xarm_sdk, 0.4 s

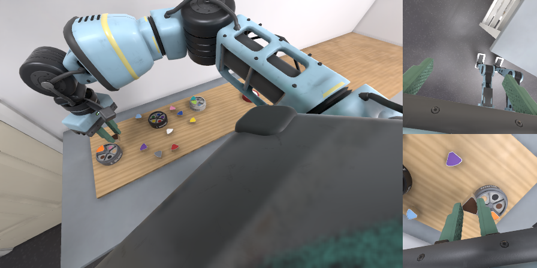R 553 -34 903, -1 -1 -100, -51 86 0, 23. L 360 318 998, -1 0 -100, 0 -100 0, 110. Base. Head -46 54. Camera 181 -52 1252, 41 -42 -81, -72 -70 0
right.set_servo_cartesian([553.3, -33.6, 903.0, -179.9, -0.5, -149.2])
right.set_gripper_position(178)
left.set_servo_cartesian([359.9, 317.8, 998.4, -180.0, 0.4, 0.0])
left.set_gripper_position(850)
base.move(0.0, 0.0, 0.0)
head.move(-45.8, 54.4)

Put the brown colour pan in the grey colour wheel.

right.set_servo_cartesian([563.9, 34.3, 894.4, -179.7, 0.3, -170.8])
right.set_gripper_position(155)
left.set_servo_cartesian([359.8, 318.0, 998.2, -180.1, 0.4, 0.0])
base.move(-0.2, 0.0, 0.0)
